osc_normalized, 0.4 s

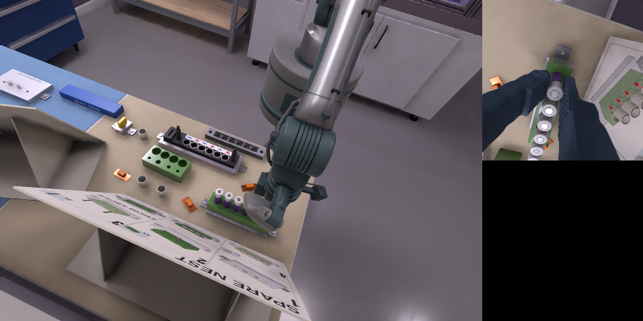R 672 -48 77, 0 0 -100, 99 -11 0, 17. Base. Camera 950 -111 605, -61 -5 -79, -26 95 14

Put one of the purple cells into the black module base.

[-0.094, -0.006, 0.222, 0.000, 0.000, 0.000, 0.75, 0.000, 0.000, 0.000]
